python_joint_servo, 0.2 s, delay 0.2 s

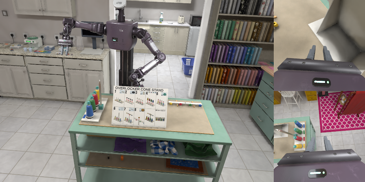R joints 112 65 -98 101 -67 -2 -68, 605 -297 1273, 56 14 -82, 26 -97 1, 30. L joints 10 48 -42 96 2 -80 -68, 486 393 924, 32 60 -73, 92 -38 10, 26. Torso joints 901. Base. Camera 1989 817 1808, -84 -27 -46, -33 94 4
right.servo_j([1.960, 1.134, -1.717, 1.758, -1.169, -0.035, -1.191])
right.gripper.move(0.030)
left.servo_j([0.173, 0.839, -0.734, 1.668, 0.028, -1.403, -1.191])
left.gripper.move(0.026)
torso.move(0.901)
base.move(0.000, 0.000, 0.000)

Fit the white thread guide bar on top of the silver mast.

right.servo_j([1.959, 1.132, -1.718, 1.756, -1.169, -0.035, -1.191])
left.servo_j([-0.018, 0.677, -0.205, 1.501, -0.156, -1.363, -1.277])
